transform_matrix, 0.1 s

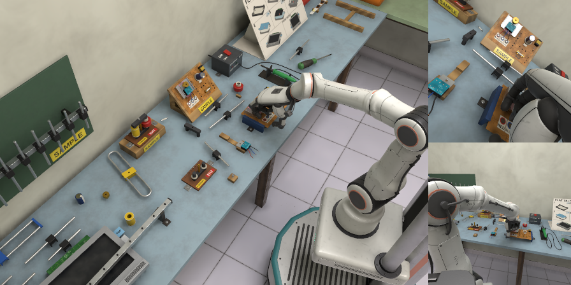R 465 -251 44, 0 0 -100, 94 -34 0, 30, tips 23 30 156, 23 102 158, 9 61 106, -14 57 94, -30 55 84. Base. Camera 352 851 1257, 18 -60 -78, -96 -29 1
matrix: 0.338 0.941 0.000 0.465 0.941 -0.338 0.000 -0.251 0.000 0.000 -1.000 0.044; gripper: 0.030; thumb: 0.023 0.030 0.156; index: 0.023 0.102 0.158; middle: 0.009 0.061 0.106; ring: -0.014 0.057 0.094; little: -0.030 0.055 0.084
base: 0.000 0.000 0.000

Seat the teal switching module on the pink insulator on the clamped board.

matrix: 0.338 0.941 -0.002 0.463 0.941 -0.338 0.000 -0.255 -0.001 -0.002 -1.000 0.042; thumb: 0.023 0.030 0.157
